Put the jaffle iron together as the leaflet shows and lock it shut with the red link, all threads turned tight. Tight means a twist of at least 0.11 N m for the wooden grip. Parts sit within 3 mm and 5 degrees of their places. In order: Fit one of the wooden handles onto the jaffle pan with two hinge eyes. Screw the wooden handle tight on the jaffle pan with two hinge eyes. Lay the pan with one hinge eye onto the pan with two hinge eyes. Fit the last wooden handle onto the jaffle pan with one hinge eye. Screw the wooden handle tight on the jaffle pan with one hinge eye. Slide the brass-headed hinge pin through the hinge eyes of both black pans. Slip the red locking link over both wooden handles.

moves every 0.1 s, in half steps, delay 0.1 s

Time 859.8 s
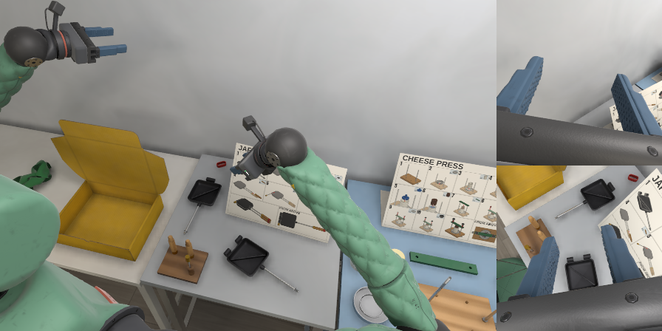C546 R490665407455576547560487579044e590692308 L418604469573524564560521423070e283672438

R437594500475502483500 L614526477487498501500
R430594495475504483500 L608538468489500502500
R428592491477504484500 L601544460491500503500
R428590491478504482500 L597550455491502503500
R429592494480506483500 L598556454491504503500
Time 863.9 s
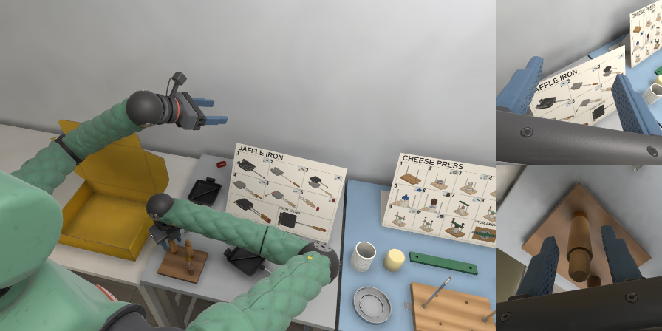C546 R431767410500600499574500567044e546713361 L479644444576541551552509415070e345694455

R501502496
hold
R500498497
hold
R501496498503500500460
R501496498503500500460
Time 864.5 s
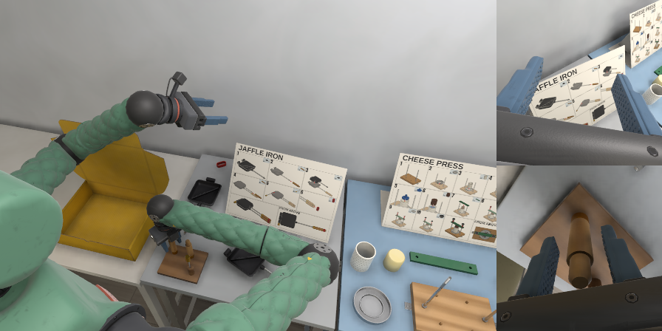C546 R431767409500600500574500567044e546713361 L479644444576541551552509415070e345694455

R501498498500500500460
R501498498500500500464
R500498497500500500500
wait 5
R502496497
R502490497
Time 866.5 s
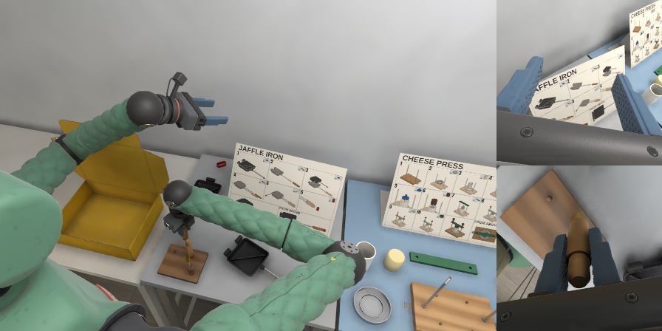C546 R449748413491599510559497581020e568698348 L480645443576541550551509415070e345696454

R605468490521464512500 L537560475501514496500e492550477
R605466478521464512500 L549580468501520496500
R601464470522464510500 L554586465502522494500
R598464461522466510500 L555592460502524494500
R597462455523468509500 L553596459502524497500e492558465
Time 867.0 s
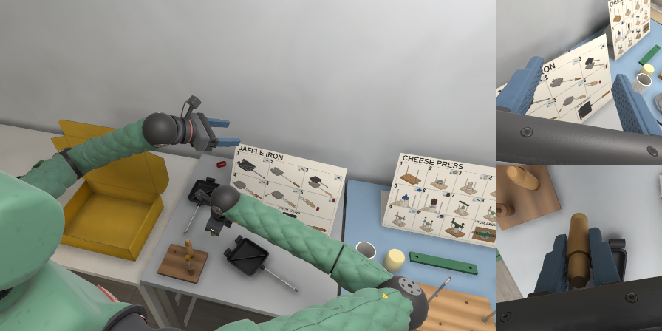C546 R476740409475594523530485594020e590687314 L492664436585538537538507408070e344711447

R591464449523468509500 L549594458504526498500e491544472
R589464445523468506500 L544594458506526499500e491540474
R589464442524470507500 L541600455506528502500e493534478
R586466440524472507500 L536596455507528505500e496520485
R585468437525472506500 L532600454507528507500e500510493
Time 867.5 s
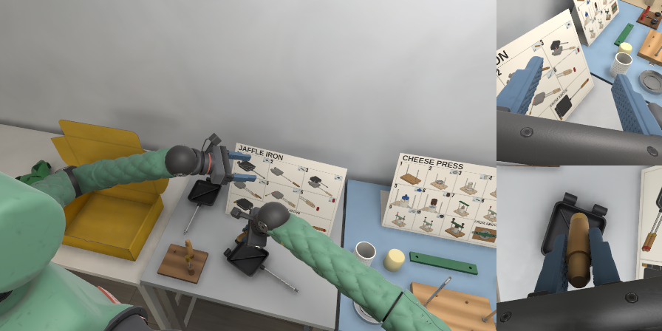C546 R501731395461586533506466594020e600673274 L504690425591537518515512402070e342721440

R586468436527472504500 L530602450509530511500e504500501
R589470435527472504500 L527604451510530514500e513490509
R591472436527472504500 L524604448509530518500e523480516
R590478438527472504500 L521606446508530523500e531474522
R590480441529474503500 L516604445509532526500e543468525
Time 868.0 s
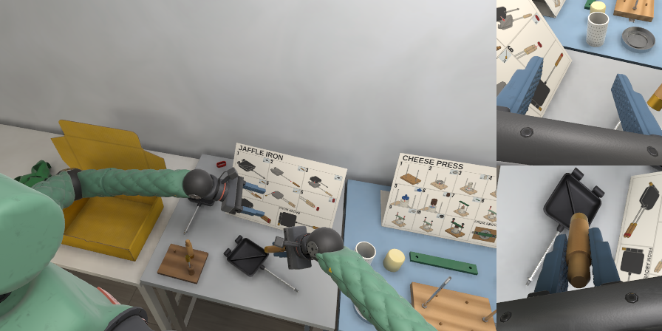C546 R524724378448575541486445582020e597658237 L513718412588547498487520403070e345719442

R595482444532474503500 L513606446507532532500e554466528
R595486447532476503500 L512608445505532535500e569466526
R589490457529478503500 L513606443503532538500
R573494465525482503500 L510602444500530542500
R553496476519486501500 L508592450499526540500
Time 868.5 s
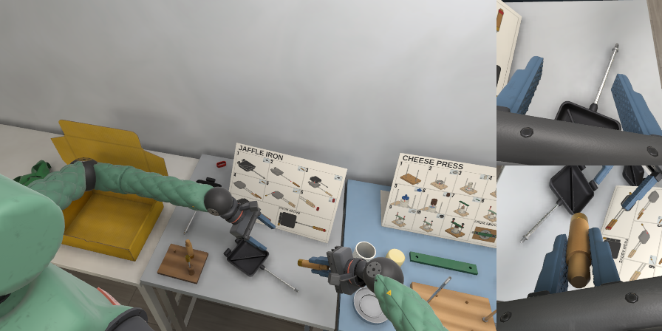C546 R549721365437561548473425560020e591647218 L517746398567571478455515412070e362712447

R530496485513492499500 L506576456498522538500
R510496492 L503554468498516528500
R500496497503498500500 L500530478497510518500
L496512492
L497500498500502503500
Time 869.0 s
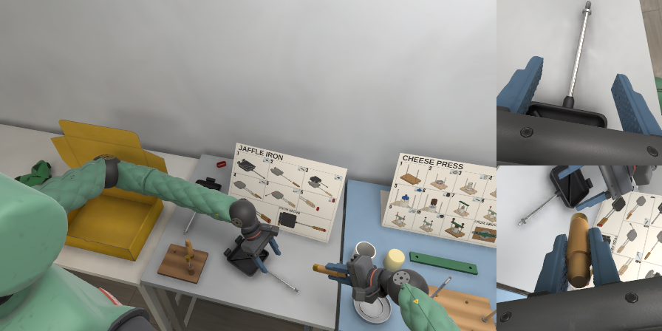C546 R555721362434557549470420552020e590645216 L519762389543585468440500420070e375711447

L497498500
hold
hold
hold
R496496499 L497498500
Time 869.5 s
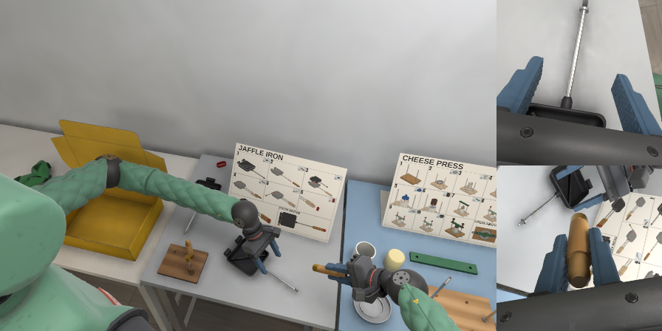C546 R555721362434557549470420552020e590646216 L519763389542585468440500420070e376711447

R494496501 L496498502
R494496501
hold
hold
hold
L501502496500500500460
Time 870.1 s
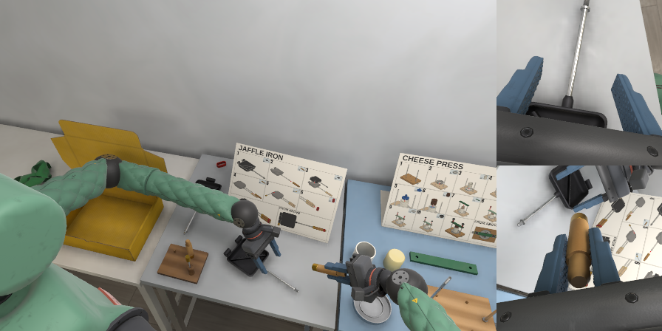C546 R555721363434557549470420552020e590646217 L519763390542585468440500420070e376711447

L509508491500500500460
L520518482501498498460
L530526475501498498468
L539536469
L543542466
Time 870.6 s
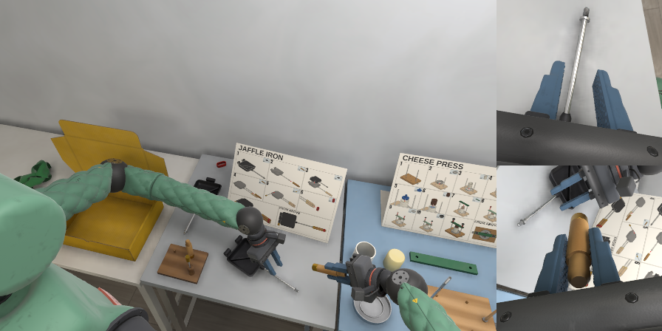C546 R555721363434557549470420552020e590646217 L524768386542585469440500420028e380713445

L540544467
L534542472e547520474
L524536480
L516530484
L507520490
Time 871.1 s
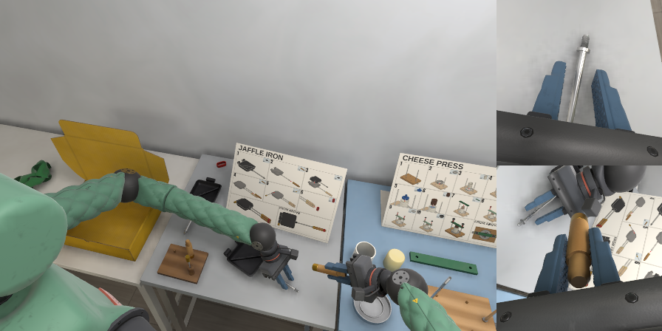C546 R555721363434557549470420552020e590646217 L534780379542585469440500420028e392720438

L502508494
L500500497
hold
L498496499
hold
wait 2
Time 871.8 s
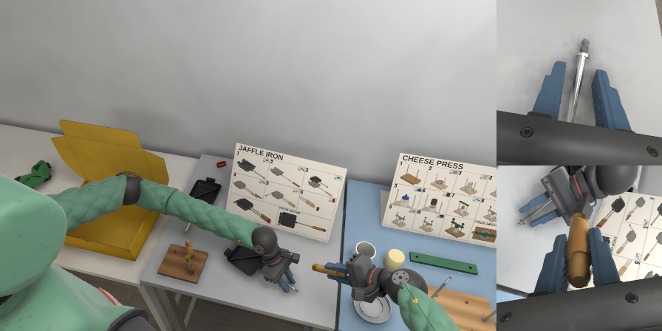C546 R555721363434557549470420552020e590646217 L535781378542585469440500420028e392721437

L498496499500500500472
hold
hold
L496498499
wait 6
L497494500498500499500
L497490500498500496500
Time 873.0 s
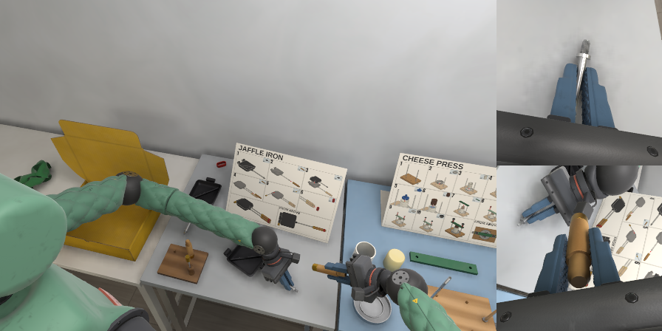C546 R555721363434557549470420552020e590646217 L535781378542585469440500420008e392721437

L494478501494500491500
L494464501490500486500
L492452504488500482500
L489444505485500480500
L487440505483500479500
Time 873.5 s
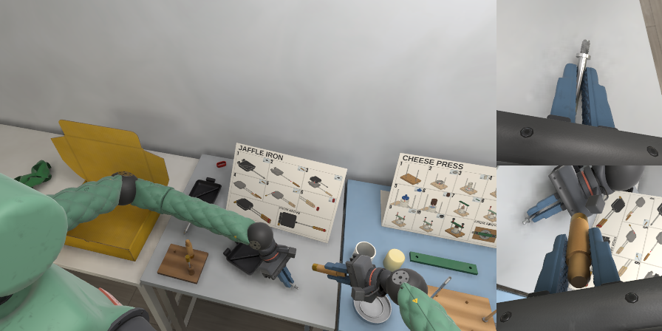C546 R555721363434557549470420552020e590646217 L534775379550579464440501420008e387722438

L486440510484498477500
R494500501 L483442510484498477500
R489504505 L482444512484500477500
R479510512501498498500 L479444512482500477500
R469518520502496497500 L477444516482500477500
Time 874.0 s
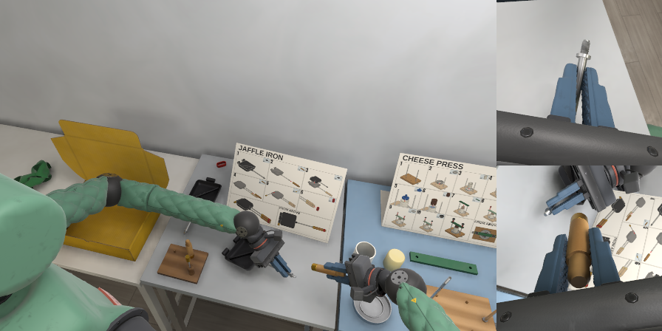C546 R554722364434557549470420552020e591647218 L531760381565559453441501420008e371726438

R461526529502496497500 L475448514483500479500
R458532536505496496500 L475454514485500480500
R461534539 L479464512489500485500e473512493
R468532539 L484474509492500490500e486506495
R477526533501500498500 L491484503497500493500
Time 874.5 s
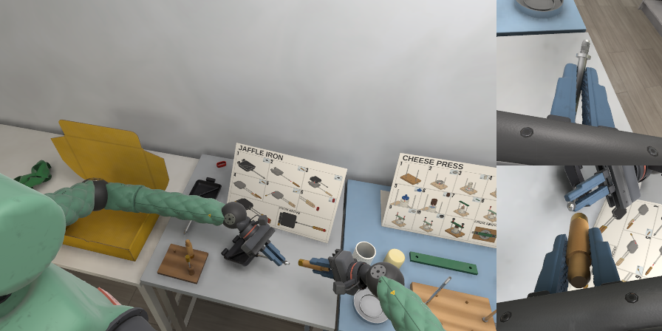C546 R545730372434557548466420549020e595656229 L526749385573541446440500420008e361729436

R483518527 L494492501500500497500
R487512518
R489506509
hold
hold
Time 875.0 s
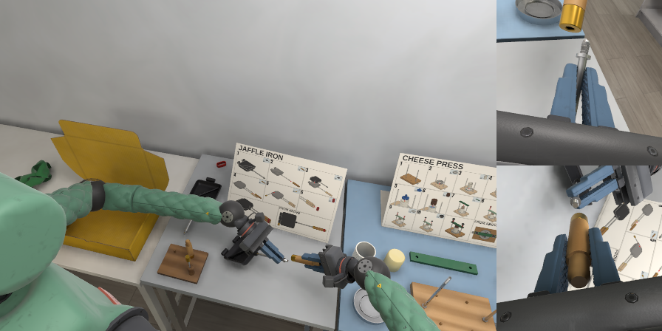C546 R541735378434557549466420549020e596659234 L525748385574539445440500420008e360729436

hold
R495496497
R490496493
R486494488498500499500
R485494487498498496500
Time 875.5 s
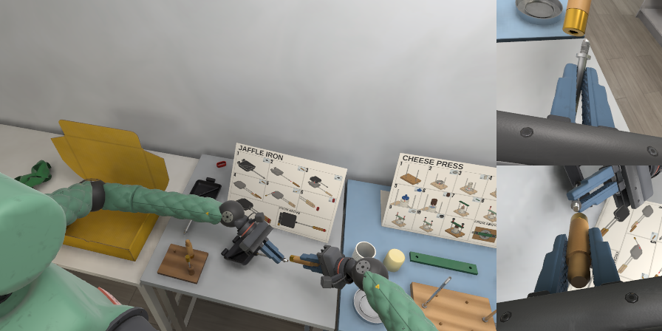C546 R540735377434558549466420549020e596659233 L525748385574539445440500420008e360729436

R485494490
R487496494
R490498498
R489502502
R489504505
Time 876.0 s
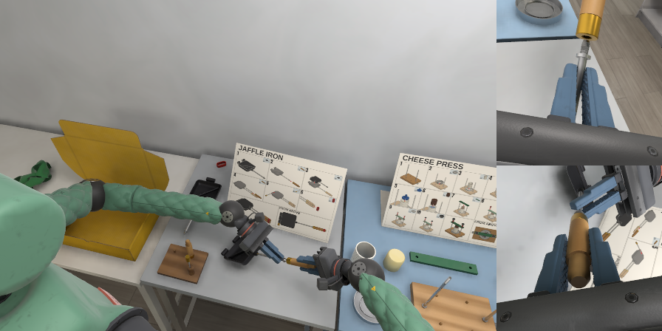C546 R538735376435559548464421549020e596659233 L525748385574539445440500420008e360729436

R488506506
R488504506
R491502503495506504500
R494498501470528523500
R496498499440552541500e505498513
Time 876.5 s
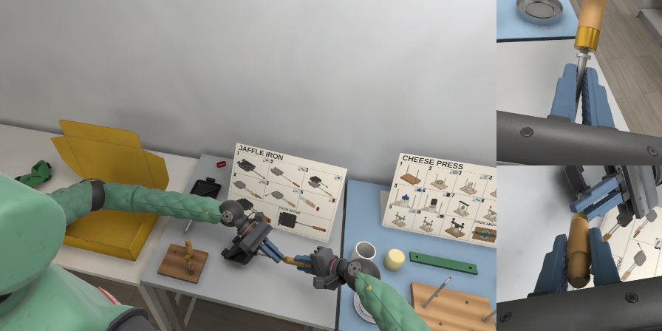C546 R536736377434558548473423557020e596660234 L525748385574539445441500420008e360729436

R497498500423568554500
R497498500421570554500
R497498500421568554500
R496498499421570554500
R496498499419570556500
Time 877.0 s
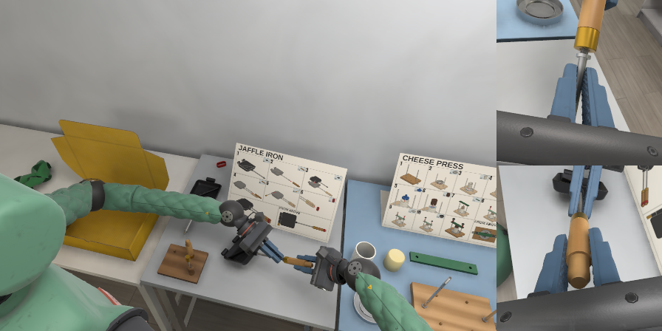C546 R536737377434558548547483586020e597659235 L525748385574540446441500419008e360729436

R496498499421570557500
R496496502423568554500
R497496500423570554500e504494515
R497496500423570554500
R497498500427568552500
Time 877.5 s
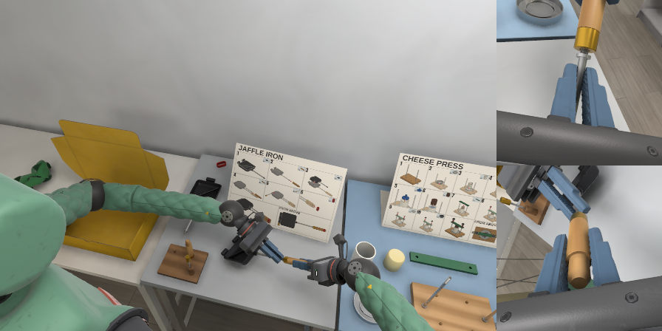C546 R536737377434558547574561528020e597657236 L525748385574539446441500420008e360729436

R497498500427568552500
R497498500427568552500
R497498500427568552500
R497498500426568551500
R497496500426566551500
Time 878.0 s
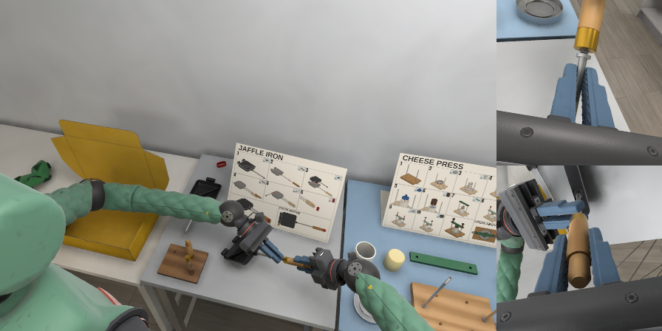C546 R536737377434558549528578444020e597656236 L525748385574540445441500420008e360729436

R497498500426566551500
R497498500425566552500e506494516
R497498500425568552500
R497496500425566552500
R496498499426566553500
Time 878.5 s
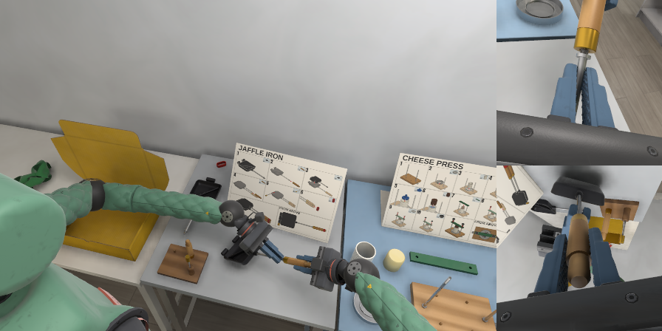C546 R536737377435559548456522413020e597654237 L525748385574540446441500420008e360729436

R496498499426568553500
R497496500425568552500
R497496500425568552500
R497498500431562550500
R497498500457542531500
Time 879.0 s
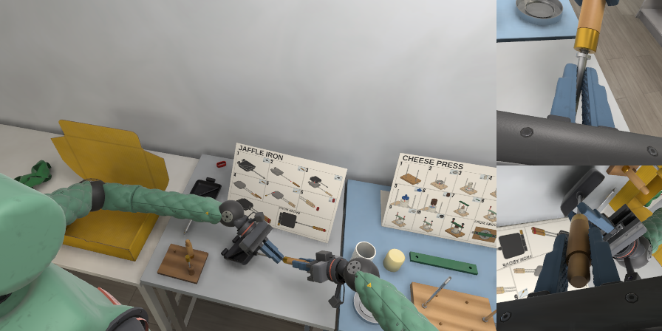C546 R536737377434559547425445463020e598654238 L525748385574540445440500420008e360729436

R497498500483518510500
hold
hold
R497496500501502498510
hold
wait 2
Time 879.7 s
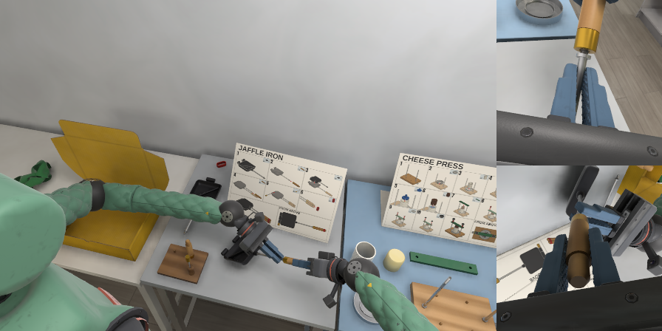C546 R536737377434559548426438473020e598654238 L525748385574539445440500420008e360729436

hold
hold
R497498498505496493500e504498512
R497498498529472476500
R497496500557448457500
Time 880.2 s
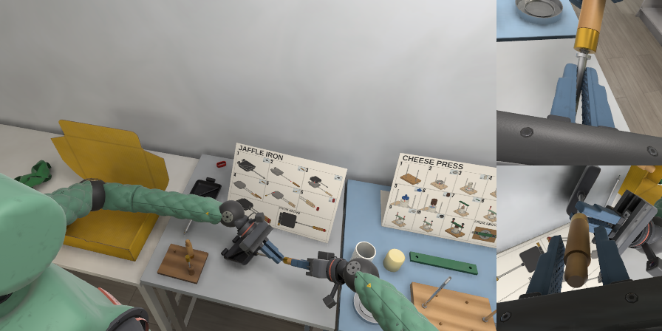C546 R536737377435559548424447463030e598653238 L525748385574540445440500420008e360729436

R498498499573436448500
R498498499574434447500
R497496498574434447500
R496496499574434447500
R496498499571436447500e502504514
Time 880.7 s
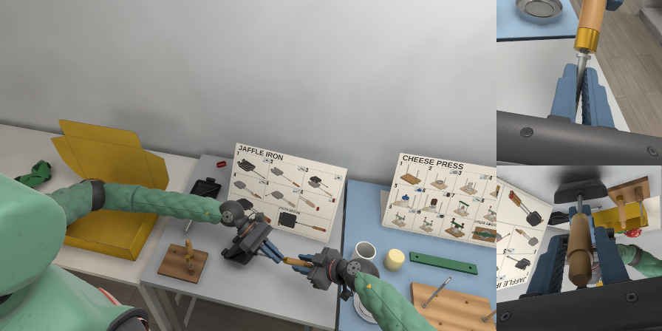C546 R536737377435559548456523413030e597655237 L525748385574540445440500420008e360729436

R497498500572434445500
R498496499575432445500
R497498498574434447500
R497496498574434447500
R496496499575434445500
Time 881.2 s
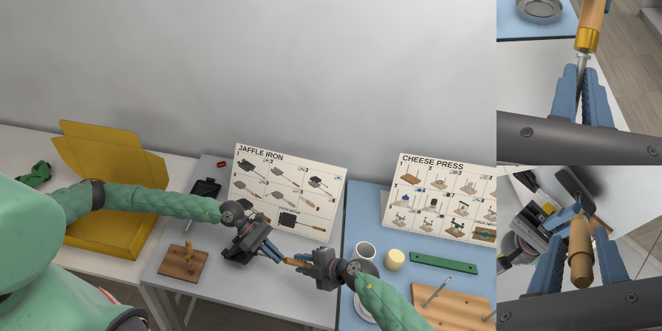C546 R536737377435559548529578445030e597656236 L525748385574540445440500420008e360729436

R497496500574434447500
R498496499574434447500
R498496499575434445500
R497498498575434445500
R496498499575432445500e504504512
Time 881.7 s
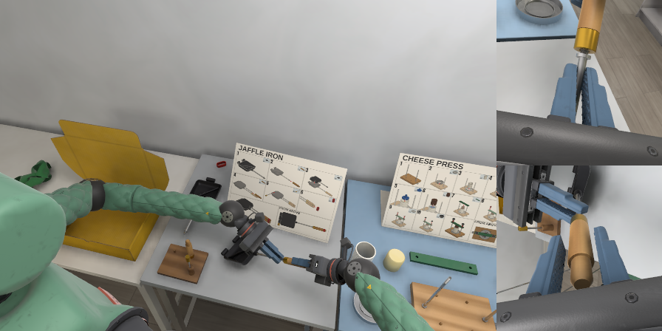C546 R536737377435559548575560529030e597658235 L525748385574540445440500420008e360729436

R497496500572434445500
R497496500575434445500
R497498498574434447500
R497496498575432445500
R497496498575432445500
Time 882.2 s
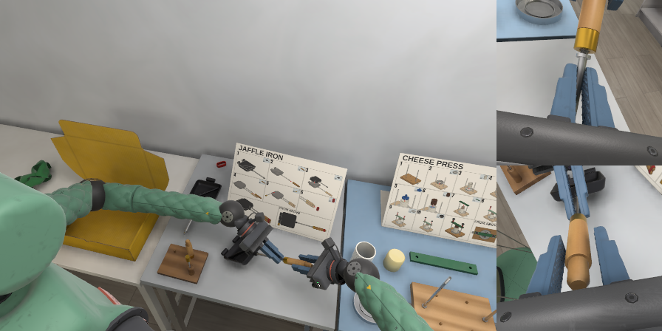C546 R536737377435559548550485586030e597658235 L525748385574540445440500420008e360729436

R496498499572434445500
R497498500572434445500
R497498500575432445500
R497496498575432445500
R497496498556450458500
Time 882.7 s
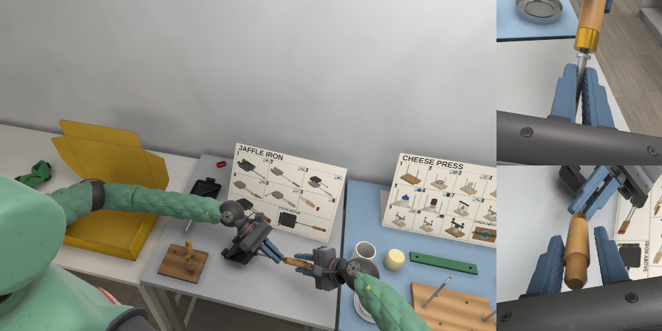C546 R536737377435559548477425562030e596660235 L525748385574540445440500420008e360729436

R497496498527476479500
hold
hold
R497498500500500500470
hold
hold
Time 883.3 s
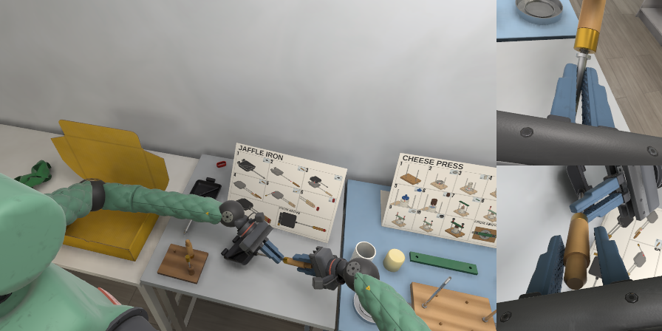C546 R536737377435559548464421549022e596660234 L525748385574540445440500420008e360729436

hold
R497496498492506504500
R497496498467530523500e504498512
R496496499441552542500
R497496500427564552500
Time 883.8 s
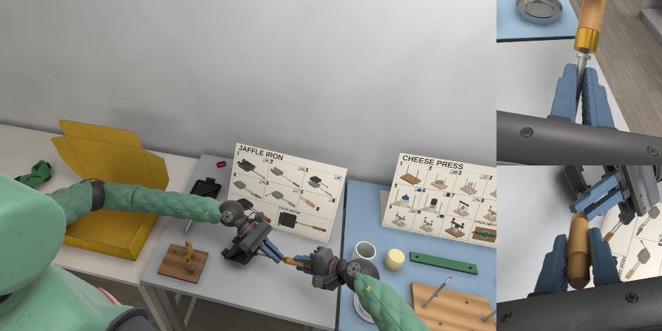C546 R536737377435558548481426564020e596659235 L525748385574539445440500420008e360729436

R498498499425566552500
R498498499425566552500
R497496500427564552500
R497496500425566552500
R496496499426566553500 L497498498500500500500
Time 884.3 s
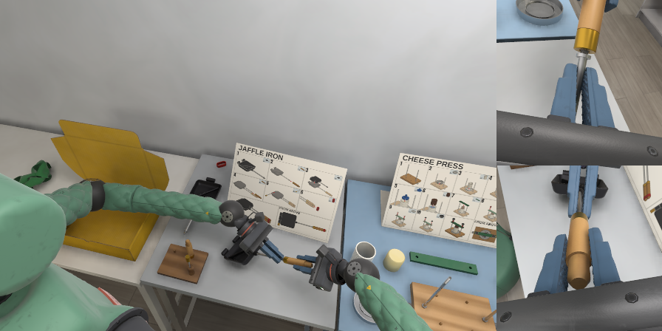C546 R536737377434558548546481587020e597659235 L525748385574539446441500420008e360729436

R496496499426566553500e505492513
R497496500427566552500
R497496500427568552500
R497498500427568552500
R497496500427566552500
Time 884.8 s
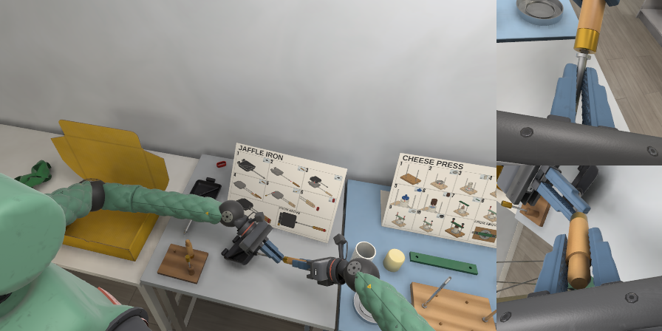C546 R536737377434558548574563525020e597657236 L525748385574539446441500420008e360729436

R497496500426566551500
R499498502425568552500
R499498502426568551500
R498498499426568551500
R498498499426566551500
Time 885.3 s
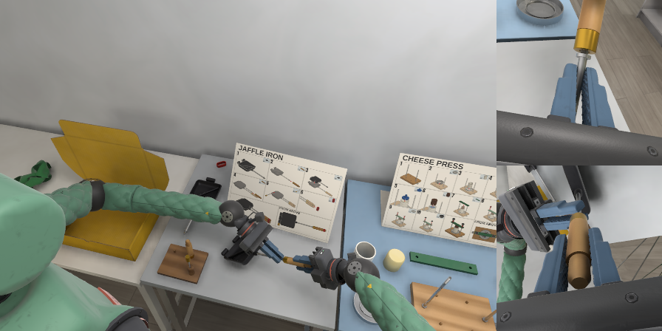C546 R536737377434558548532579448020e597656237 L525748385574539446441500419008e360729436

R498498499426566551500
R497496500425566552500e506492516 L497496498
R497496500423568554500
R497496500425568552500
R498498499426566551500
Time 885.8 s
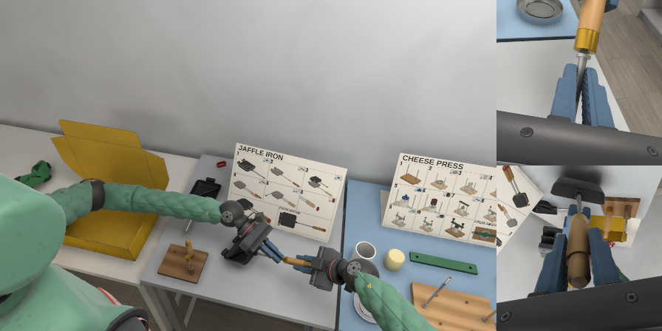C546 R536737377435558548453519414020e598654237 L525748385574539446441500419008e360729436

R498498499425568552500
R498498499423568554500
R497498500426568553500
R497496500448548537500
R497496500477524516500
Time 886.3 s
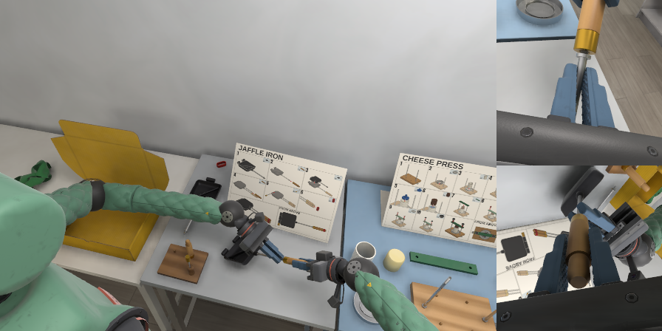C546 R536737377434559547425443466020e598653238 L525748385574540446441500420008e360729436

hold
hold
R498498499501502498510
hold
hold
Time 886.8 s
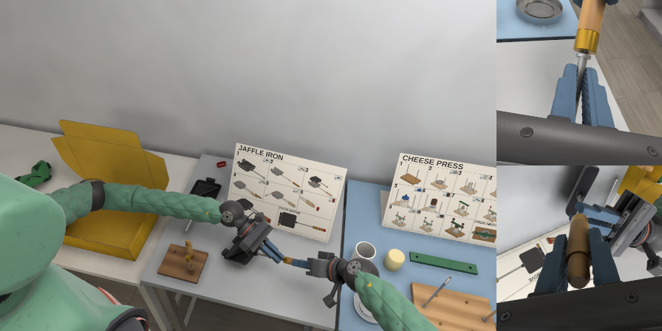C546 R536737377434558548426439473026e598653238 L525748385574540445441500420008e360729436

hold
R496496499502498497500
R497496500525478481500
R497496500555450460500
R497498498570436449500
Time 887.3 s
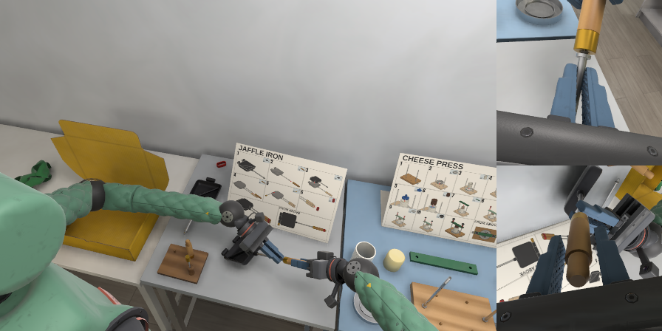C546 R536737377435559548424450458030e598653238 L525748385574540445441500420008e360729436

R497498498572434445500e503504509
R497498498572434445500
R497496500575432445500
R496496499575432445500
R497496498574434447500
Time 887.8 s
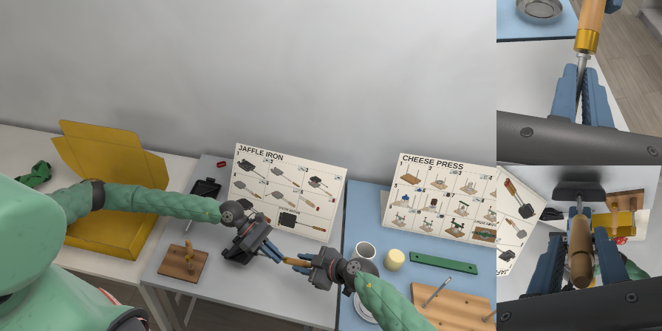C546 R536737377435559548461528412030e598655237 L525748385574539445441500420008e360729436

R497496498574434447500
R498498499575434445500
R497498500574436447500
R496496499574434447500
R496496499574434447500e502506511
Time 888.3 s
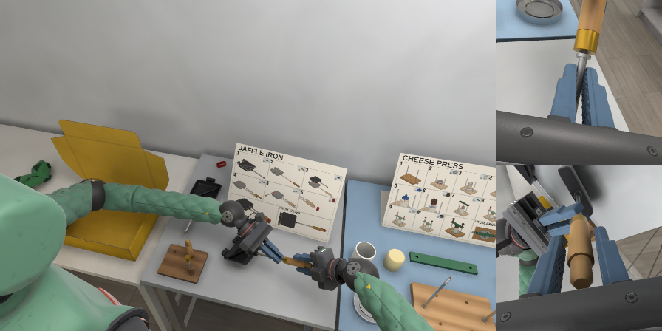C546 R536737377435559548541581457030e597657236 L525748385574540445441500420008e360729436

R497498498575432445500
R498496499575432445500
R498498499575432445500
R498498499575434445500
R496496499574436447500
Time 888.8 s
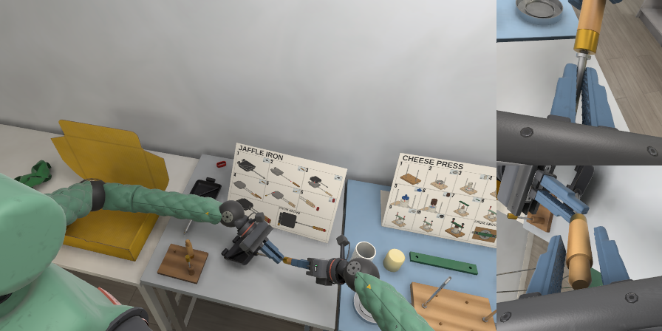C546 R536737377435559548576548544030e597658236 L525748385574540446441500420008e360729436

R496496499573434448500
R496496499571434447500e503506509
R497498498572434445500
R498496499574434447500
R498498499574434447500
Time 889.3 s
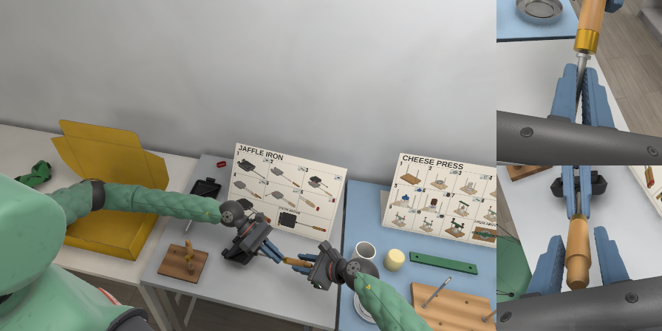C546 R536737377435559548538471588030e597659235 L525748385574540445441500420008e360729436

R496496499574434447500
R496498499574434447500
R496498499575434445500
R498496499557448457500
R498496499528474478500
